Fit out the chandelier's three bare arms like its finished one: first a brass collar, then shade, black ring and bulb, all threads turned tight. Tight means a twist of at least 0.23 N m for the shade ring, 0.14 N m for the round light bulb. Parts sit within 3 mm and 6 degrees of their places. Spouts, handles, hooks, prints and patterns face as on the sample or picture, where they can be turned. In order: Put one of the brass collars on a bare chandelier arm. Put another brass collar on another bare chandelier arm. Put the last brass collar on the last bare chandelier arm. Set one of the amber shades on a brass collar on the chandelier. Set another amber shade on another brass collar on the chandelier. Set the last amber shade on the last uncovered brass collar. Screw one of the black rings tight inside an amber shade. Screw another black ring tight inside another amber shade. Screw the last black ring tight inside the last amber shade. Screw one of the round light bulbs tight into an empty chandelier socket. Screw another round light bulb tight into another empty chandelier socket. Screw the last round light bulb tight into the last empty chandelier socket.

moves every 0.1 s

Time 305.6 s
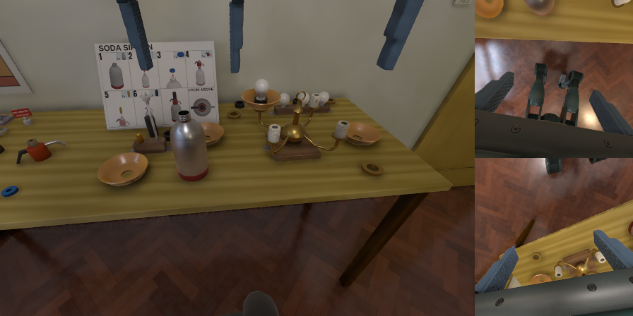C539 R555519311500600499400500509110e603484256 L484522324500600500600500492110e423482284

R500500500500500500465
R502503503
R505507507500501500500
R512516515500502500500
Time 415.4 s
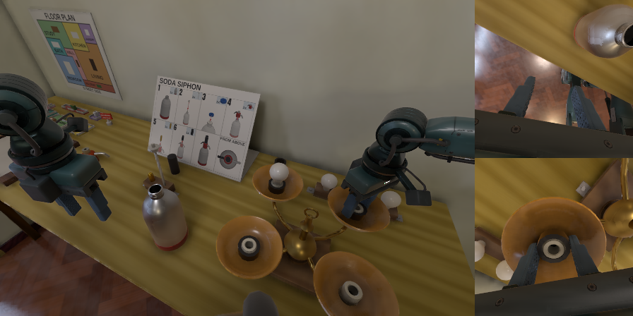C539 R567604326500600500406500467043e620531275 L432583310500600500599500483054e371533266

R500500500500560501500e499497500
R500500500500561501500
R499500500500561501500
R499500500501561501500e500499500
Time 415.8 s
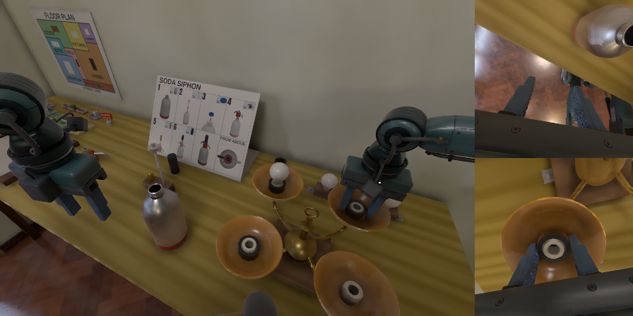C539 R568603326500600500409500542043e620530275 L432583310500600500599500483054e371533266

R499500501501561501500
R499500501501561501500e499496500
R499500501501561501500
R498500501501561501500
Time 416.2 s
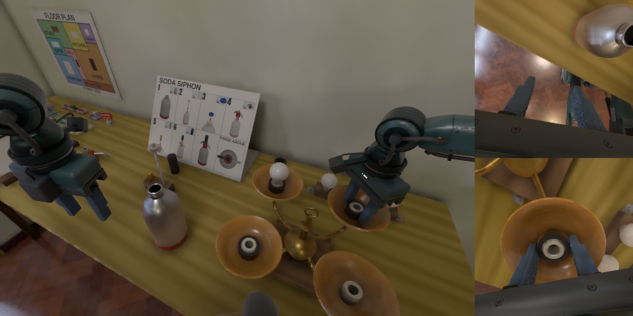C539 R568603326501600499475501597043e619529275 L432583310500600500599500483054e371533266

R498500501502561501500
R498500502502561501500e500496499
R498500502502561501500
R498500502502561501500
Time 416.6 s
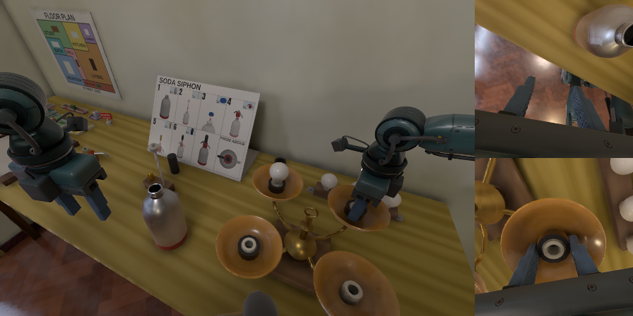C539 R568603326500600498568501573043e619528276 L432583310500600500599500483054e371533266

R499500502502561501500e500497499
R499500502502560500500
R499500502502560500500
R499500503502561500500
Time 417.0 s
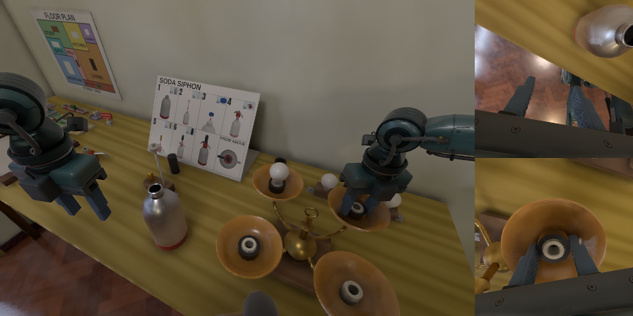C539 R568604326500600499600500505043e619527275 L432583310500600500599500483054e371533266

R499500503501561500500e498495501
R499500503501561500500
R500500502501561500500
R500500502501561500500
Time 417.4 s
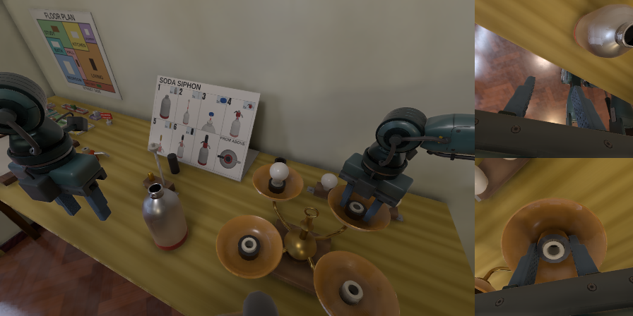C539 R567603326500600499559500419043e619526275 L432583310500600500599500483054e371533266

R500500502501561500500e498495501
R500500502501561500500
R500500502501558501500
R500500502501539500500
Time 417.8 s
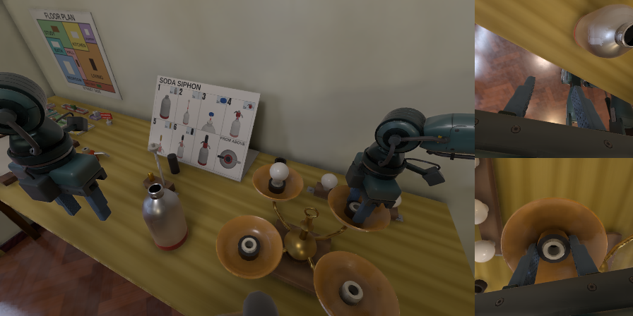C539 R567604326500600499476499403043e618525276 L432583310500600500599500483054e371533266

R500500501501516500500
hold
hold
R500500501501500500510
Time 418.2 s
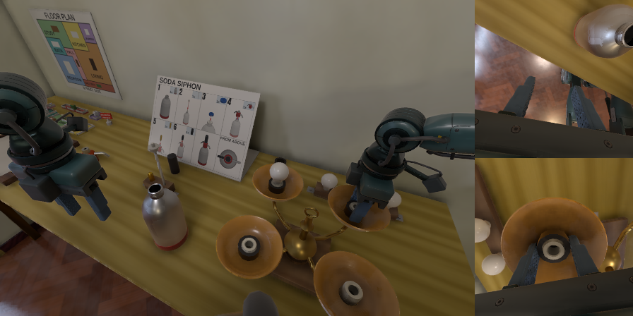C539 R567604326500600499462499408043e618525276 L432583310500600500599500483054e371533266

R500500501501500500509
hold
hold
R500500500500497500500
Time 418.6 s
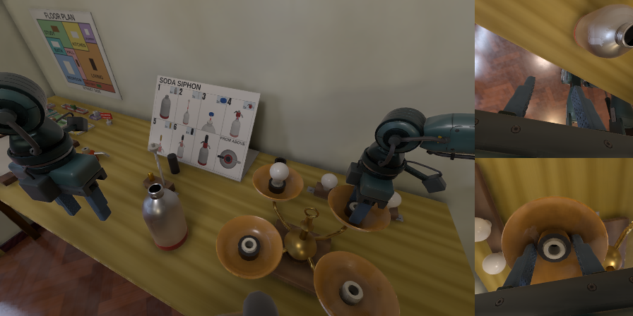C539 R567604326500600500462500408052e618525276 L432583310500600500599500483054e371533266

R500500500500480500500
R500500500500459500500e500500500
R501500500500448499500
R500500500500446499500
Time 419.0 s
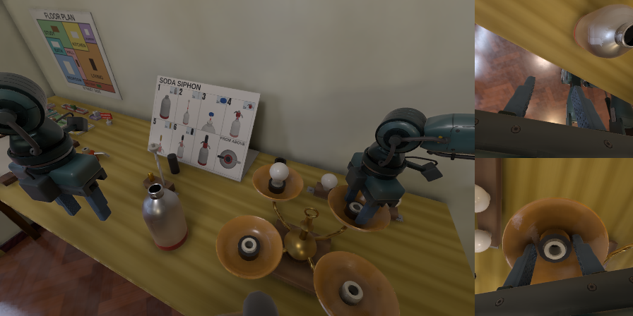C539 R567604326500600500510500401052e618525276 L432583310500600500599500483054e371533266

R500500500500446500500
R500500500500446500500e501502499
R500500500500446499500
R499500500500445499500
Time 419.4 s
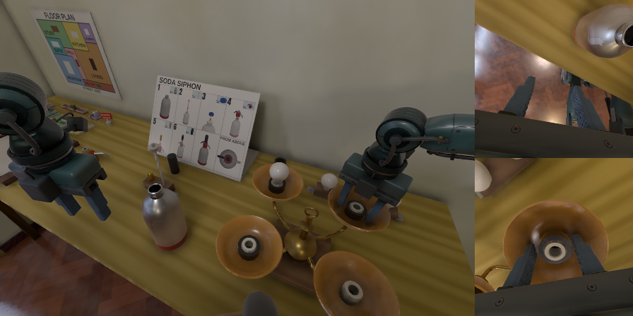C539 R567603326500600500578500437052e619526275 L432583310500600500599500483054e371533266

R500501500500445500500
R501500500500446500500e501501499
R500500500500446499500
R499500500500448499488
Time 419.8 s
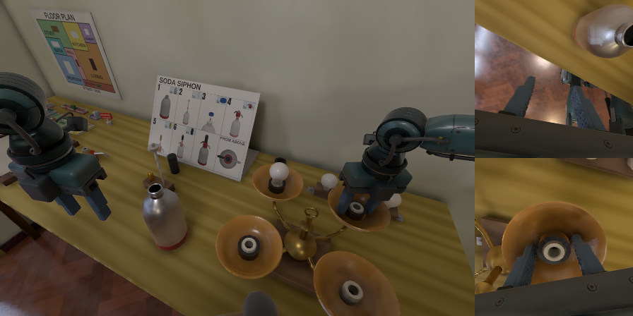C539 R567604326500600500599500511052e619527275 L432583310500600500599500483054e371533266

R500500499500465500500
R501500500
hold
R500500500500502500500
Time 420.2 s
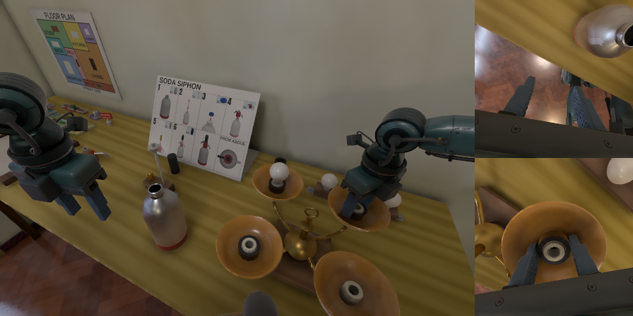C539 R567604326500600500591500541043e619528275 L432583310500600500599500483054e371533266

R500500500500519501496e499496500
R500500500500538501500
R500500500500549501500
R499500500500551501500
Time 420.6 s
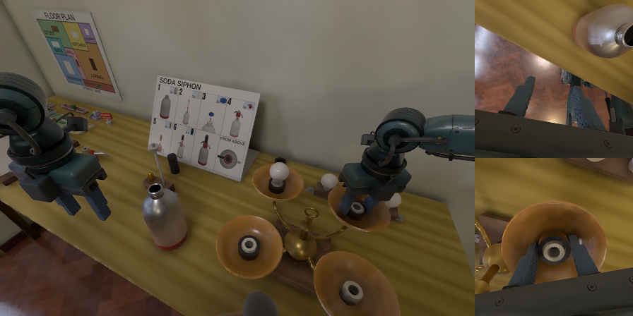C539 R568604326501600500600499497043e619527275 L432583310500600500599500483054e371533266

R499500500500551501500
R499500500501551501500e500496499
R499500500501551501500
R498500500501551502500
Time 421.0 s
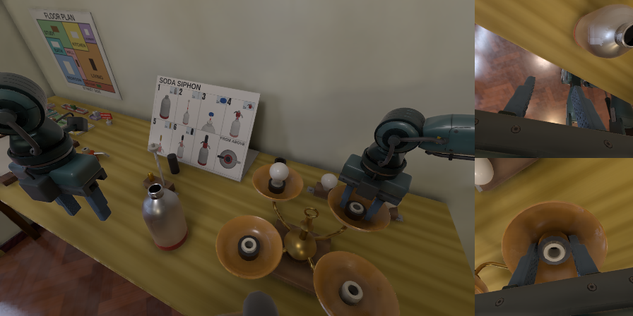C539 R568604326501600500577499437043e618526276 L432583310500600500599500483054e371533266

R498500500501551502500
R498500500501549502500e500497499
R498500501501534501500
hold
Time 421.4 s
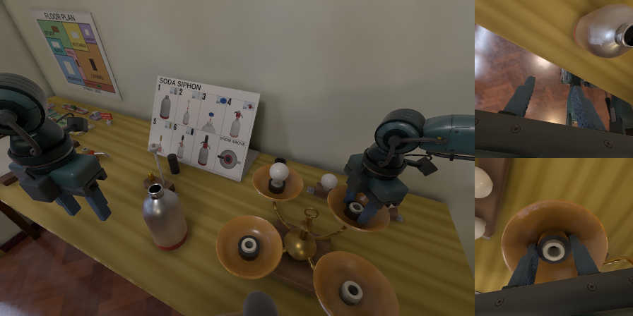C539 R568604326500600499516499401043e618525276 L432583310500600500599500483054e371533266

hold
hold
R500500502501501501511
hold
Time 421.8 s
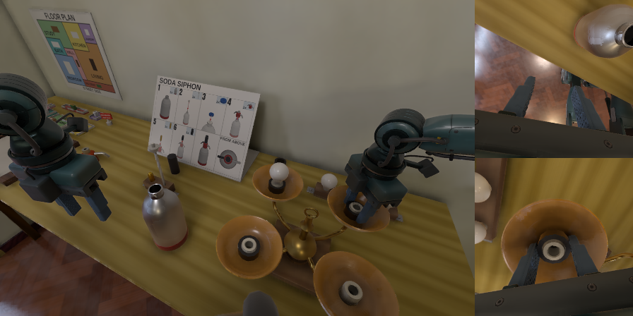C539 R567604326500600499514499401043e618525276 L432583310500600500599500483054e371533266

R500500501501501500500
hold
hold
hold
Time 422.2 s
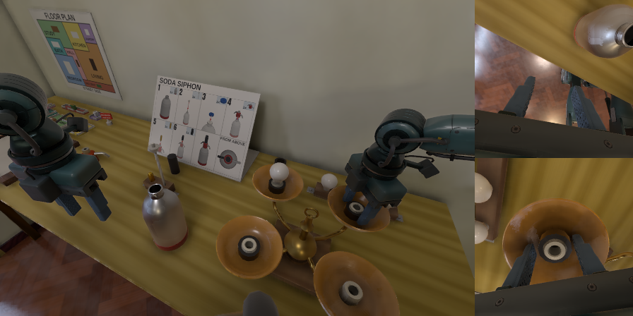C539 R567604326500600500513500401054e618525276 L432583310500600500599500483054e371533266

R500494500 L499499507501498501511
R500486500 L497497515502495501500
R502477498500498500500 L493494528503492502500
R507470496500495500500 L490492541505489503500
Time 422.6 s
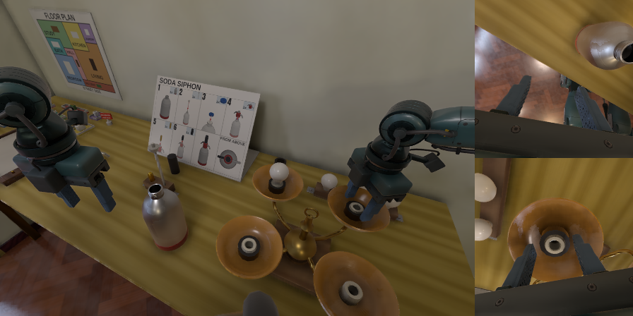C539 R568599326500600500514500401054e619523274 L430582316498600502599502490065e373532268

R521469489500486500500 L489490550506486503500
R534473481500477500500 L489488554507484503500e513488522
R538479477500474500500 L489488552507485503500e514487521
R536483479499475500500 L490489547507487502500e514489519
